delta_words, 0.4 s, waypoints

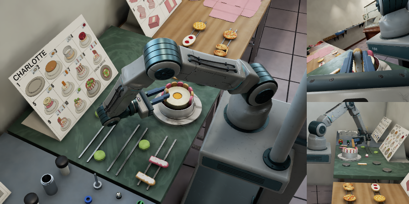R 35 930 895, 89 0 46, 45 25 -86, 22. Base. Camera 1065, 0 74 67, 100 1 0

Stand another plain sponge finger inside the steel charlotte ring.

R left 1 down 29 away 3 cw 2 close 1 B500500500
